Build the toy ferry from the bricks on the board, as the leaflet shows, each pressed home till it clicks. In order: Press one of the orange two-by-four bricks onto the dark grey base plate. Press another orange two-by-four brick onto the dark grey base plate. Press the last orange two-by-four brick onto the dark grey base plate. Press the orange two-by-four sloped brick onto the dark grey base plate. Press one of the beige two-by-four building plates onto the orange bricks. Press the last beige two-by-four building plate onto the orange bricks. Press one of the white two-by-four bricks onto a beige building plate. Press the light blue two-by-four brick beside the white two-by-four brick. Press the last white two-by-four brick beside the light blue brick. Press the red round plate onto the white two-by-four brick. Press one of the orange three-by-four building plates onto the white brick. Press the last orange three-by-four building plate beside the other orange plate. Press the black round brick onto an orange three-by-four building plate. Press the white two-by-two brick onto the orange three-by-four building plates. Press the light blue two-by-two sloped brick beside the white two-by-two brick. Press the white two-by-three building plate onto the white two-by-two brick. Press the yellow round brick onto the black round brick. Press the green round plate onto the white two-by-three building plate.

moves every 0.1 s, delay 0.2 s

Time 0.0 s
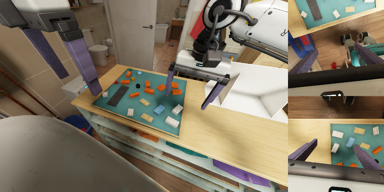C545 R540571315500600500413500549128e590520263 L457540302500600500587500451128e387493284 E530546

hold
E509497
E533489
E567477
E599466
E621459
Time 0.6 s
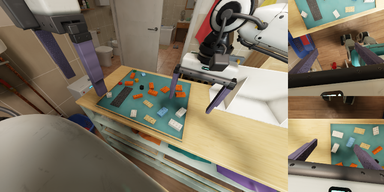C543 R549572310500600500419500559128e594521251 L466541307500600500581500441128e394494297 E537543

E629456
E621459
E597467
E562479
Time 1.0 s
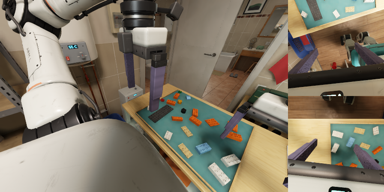C533 R583575272500600500460500592128e591524199 L509544312500600500539500408128e443498340 E567533

hold
hold
hold
hold
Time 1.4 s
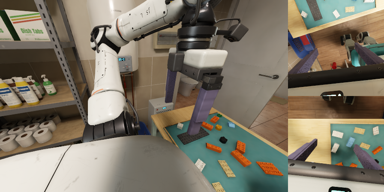C529 R590577253500600500481500598128e582526180 L527546308500600500519500402128e468499350 E579529

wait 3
B500500504
B500500513
B500500525
B500500536
